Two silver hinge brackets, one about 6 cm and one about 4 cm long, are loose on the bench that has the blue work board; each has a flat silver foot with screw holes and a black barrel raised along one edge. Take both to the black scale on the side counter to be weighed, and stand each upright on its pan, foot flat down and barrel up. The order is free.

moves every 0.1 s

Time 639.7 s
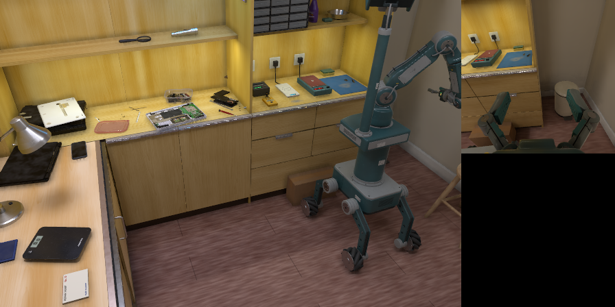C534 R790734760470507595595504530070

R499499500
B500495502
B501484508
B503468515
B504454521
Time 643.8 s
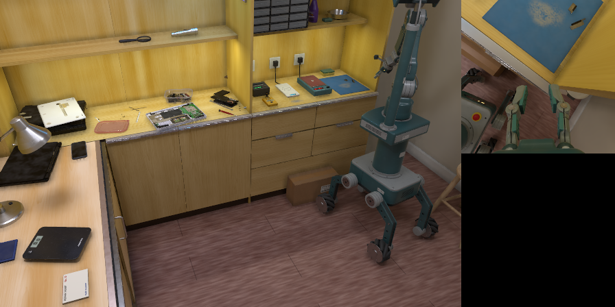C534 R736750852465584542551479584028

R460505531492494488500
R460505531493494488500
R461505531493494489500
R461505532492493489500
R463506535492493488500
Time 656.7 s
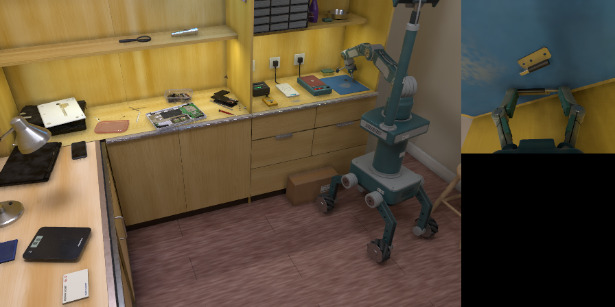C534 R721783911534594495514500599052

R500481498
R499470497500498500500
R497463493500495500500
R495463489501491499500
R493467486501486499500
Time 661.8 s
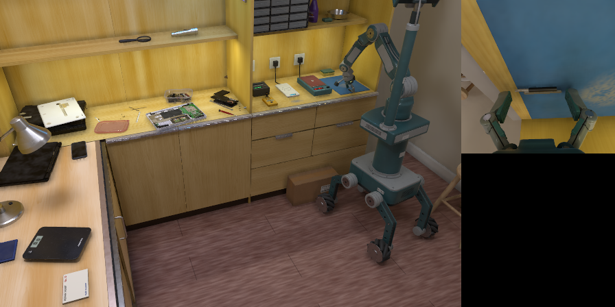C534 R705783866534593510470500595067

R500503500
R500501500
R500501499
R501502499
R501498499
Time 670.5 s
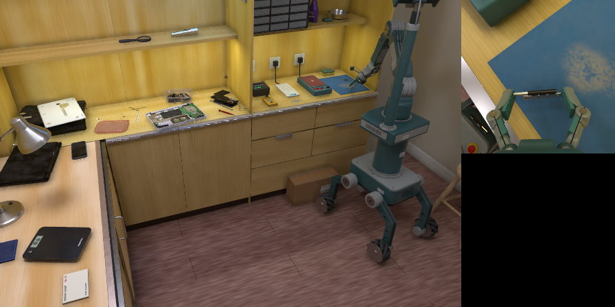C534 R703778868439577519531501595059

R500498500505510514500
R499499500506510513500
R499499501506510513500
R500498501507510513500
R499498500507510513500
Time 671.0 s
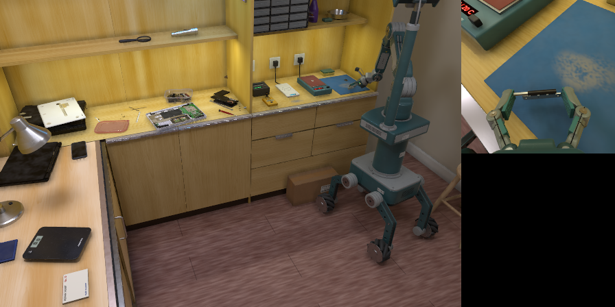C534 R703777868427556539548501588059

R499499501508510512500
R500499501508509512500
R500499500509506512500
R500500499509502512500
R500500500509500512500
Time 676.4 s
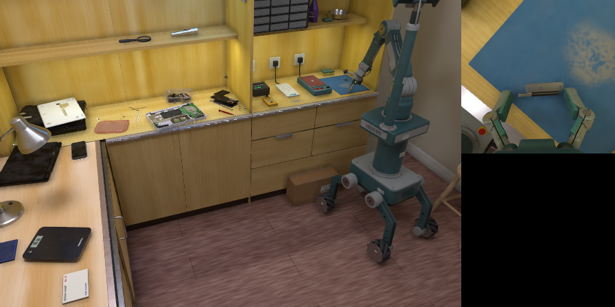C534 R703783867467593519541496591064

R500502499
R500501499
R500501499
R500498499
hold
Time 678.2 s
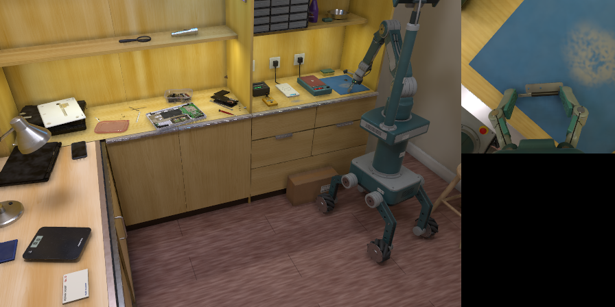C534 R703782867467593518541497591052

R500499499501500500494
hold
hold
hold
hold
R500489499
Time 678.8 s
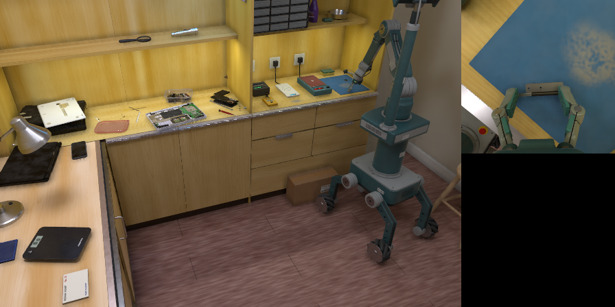C534 R703782867467593518541496591052

R500477499500499501500
R499465499
R497459498499498502500
R493456497499497503500
R491456496499497503500
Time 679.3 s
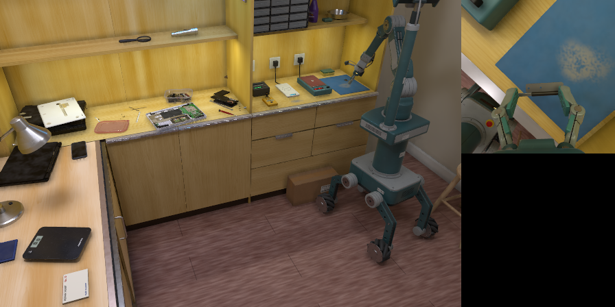C534 R701764867464592517538498592052

R488459495499497503500
R487465495500497502500
R488472495500498502500
R489478495
R493487497500499501500
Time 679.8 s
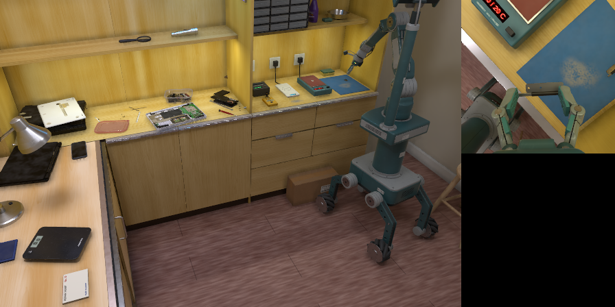C534 R695747864460591515535500594052

hold
hold
hold
hold
B499504502
B496511505
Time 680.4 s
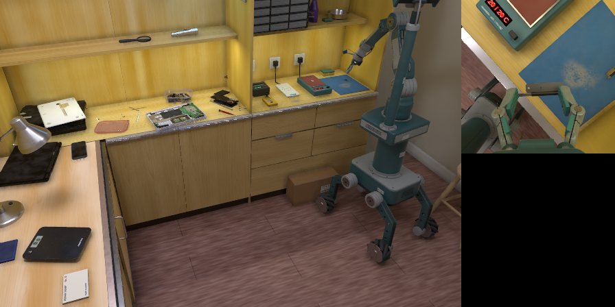C534 R694746864460590514534500594052

R500498498500500500500 B494520509
B491529512
B489536515
B486542519
B484547522
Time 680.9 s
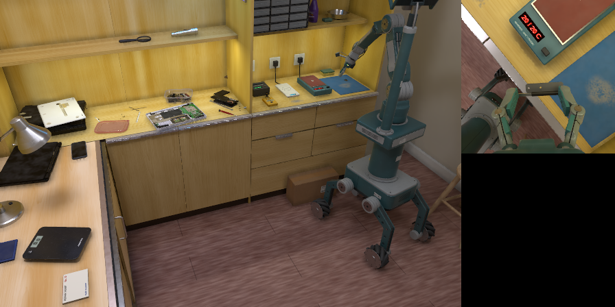C534 R676746849459590512529500596052

B482552524
B481557526
B480561527
B478564529
B477566530
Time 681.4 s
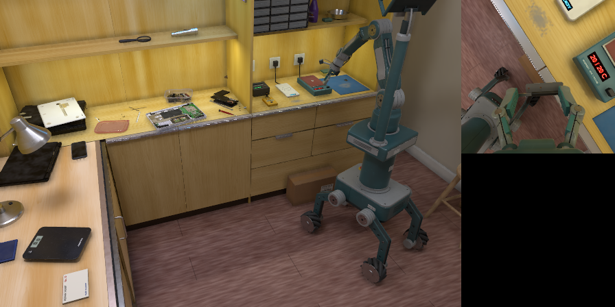C534 R643746817458591508519500598052

B477566530
B478566530
B478565530
B479563529
B480560527
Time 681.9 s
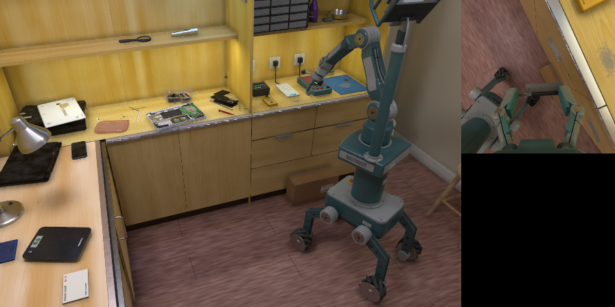C534 R609746778458591503508500600052

R501499500 B481556525
B483550523
B485544520
B488537517
B490531514
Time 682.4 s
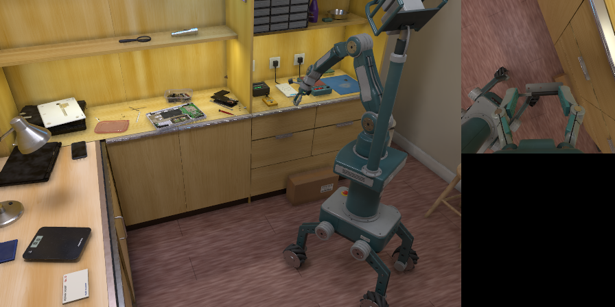C534 R588746746458591500500500600052

B493524511
B495516507
hold
B501502502
B506503506
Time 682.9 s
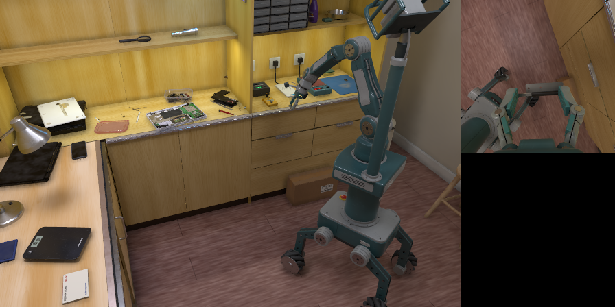C534 R582746737458591499497500600052

B511507511
B517511516
B522514520
B527517525
B532519530
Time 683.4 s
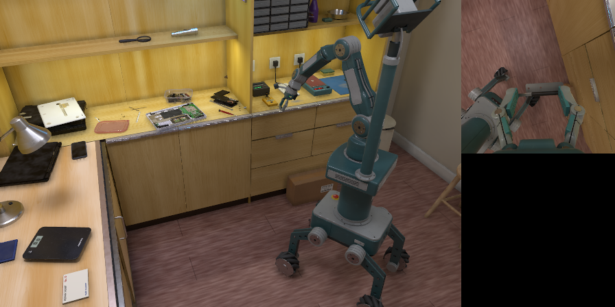C534 R565746733458590496491500600052

B537522535
B540524539
B544527543
B547530546
B551532549
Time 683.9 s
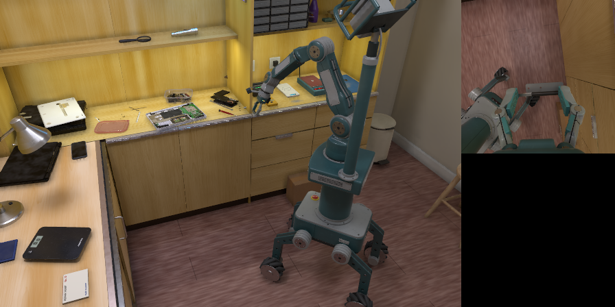C534 R525746719459590489476500597052

B554534552
B556536554
B557537556
B559538558
B561539560
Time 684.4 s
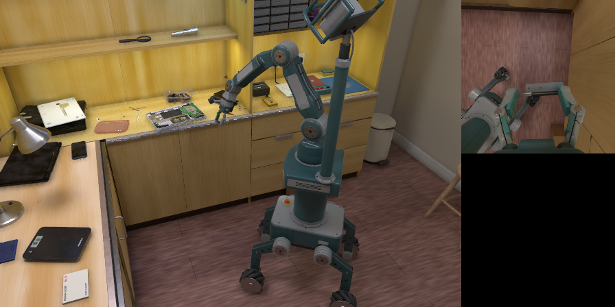C534 R475746690462591481456500590052

B562539560
B561540560
B561540560
B560539559
B560538558
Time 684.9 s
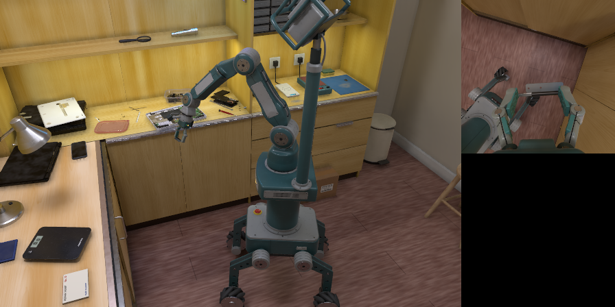C534 R428746648467591473437500578052

B558537557
B556536555
B553534552
B551532549
B549530547
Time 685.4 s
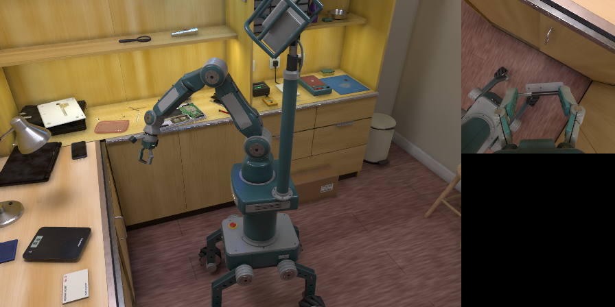C534 R395746601473591467422500563052

B544528543
B540525540
B537523536
B533519531
B527516526
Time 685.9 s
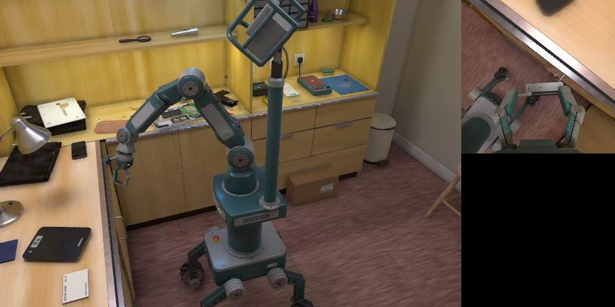C534 R378746564478591464414500551052

B522513522
B518511517
B513507512
B507504507
hold
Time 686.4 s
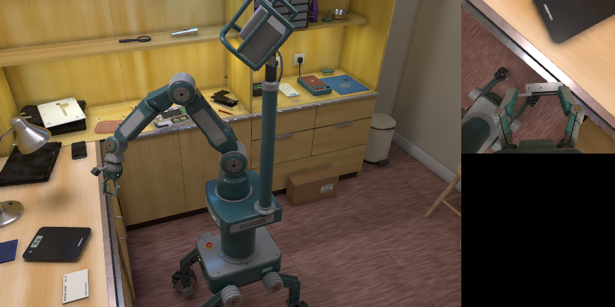C534 R372746549481591462411500546052

hold
R491502494
R481507485501501500500
R474511478
R469512474501502501500
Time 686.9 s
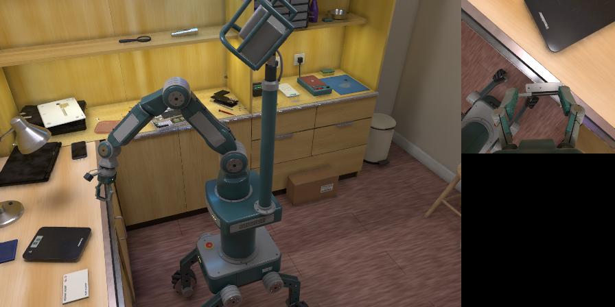C534 R365750543481591463412500547052

R465513472501502501500
R464513471502502501500
R464513471
R465513471501501501500
R465514471501502500500
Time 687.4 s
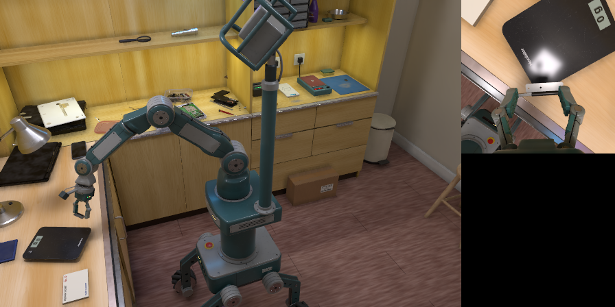C534 R346758527479592467413498549052

R465515472501502501500
R467517473501501501500
R469518475501501501500
R475519479
R481519486
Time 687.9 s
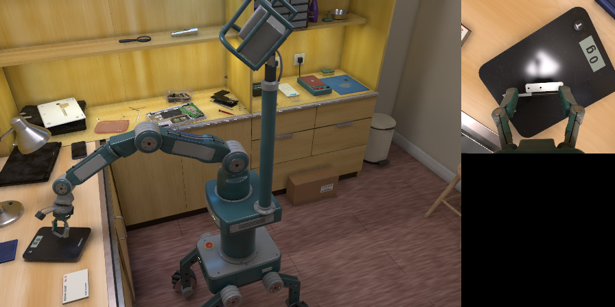C534 R329768513479593470414497551052

R488518491
R494516496
R498508499
hold
hold
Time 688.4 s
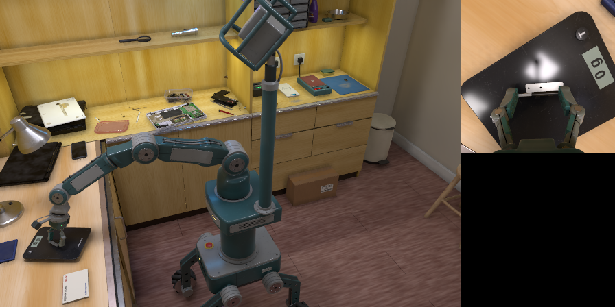C534 R325776510478593469414496551052

hold
R501499501
R501501501
R500503501
R500504500
R501504500
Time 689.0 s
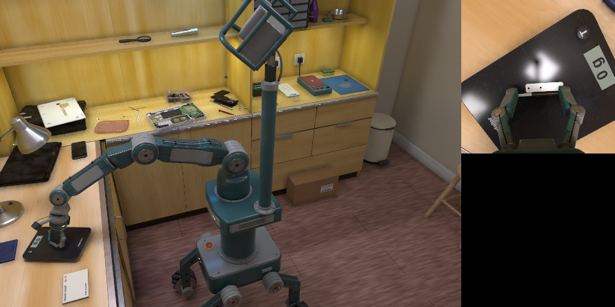C534 R325777510478593469414497551052

R501503501500501500500
R501501501
R501501501500500500500
R500501500
R500501501
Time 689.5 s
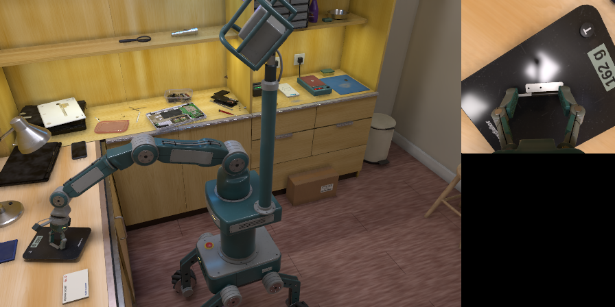C534 R325779510478593469414497551052

R501498500
hold
hold
R500498501
hold
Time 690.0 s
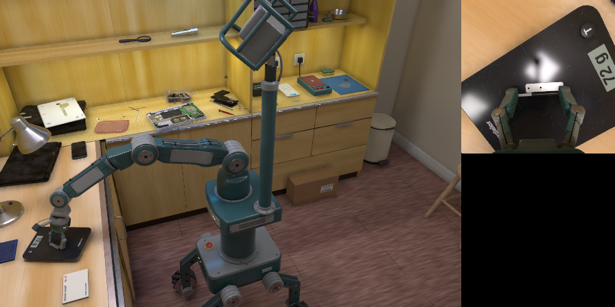C534 R325779510478593470414497551052

hold
R501498501500500500513
hold
R500498500
hold
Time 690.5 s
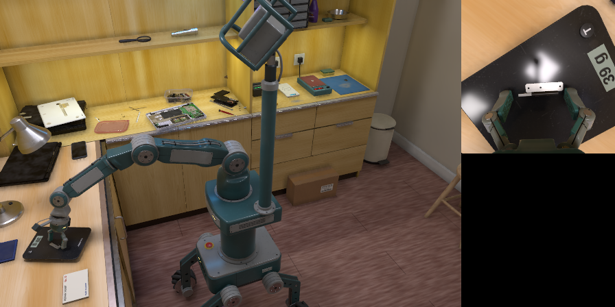C534 R325779510478593470414497551065

R503492501
R506481503
R515472506500499500500
R530471511500497500500
R542473515499494500500
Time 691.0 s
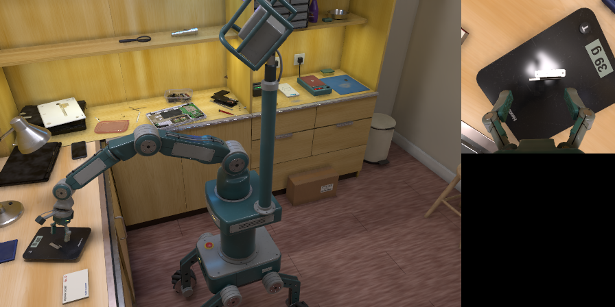C534 R332769513479593469413497550065

R547479517499490499500
R549482517498488499500
R550482517498487499500
R549480518499486499500
R548478517499486499500
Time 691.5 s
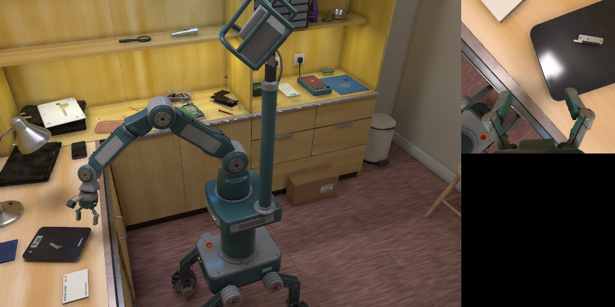C534 R358759522486592463405498530065

R545477516498487499500
R541477515498488499500
R535479512499489499500
R529482510499491499500
R520487507499494499500
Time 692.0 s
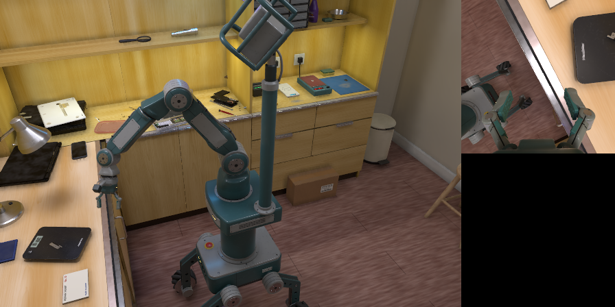C534 R378748528495591458401499510065

hold
R502498501
hold
hold
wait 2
B497498497
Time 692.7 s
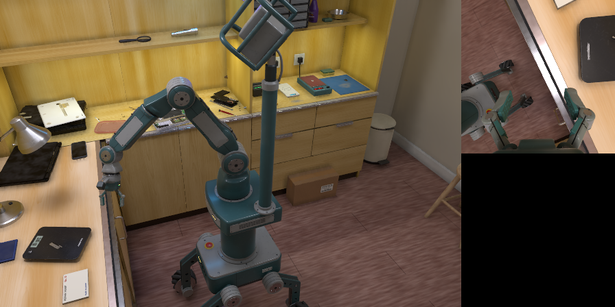C534 R380746529497591458400500508065

B493495491
B487490484
B482486477
B476483470
B471480464
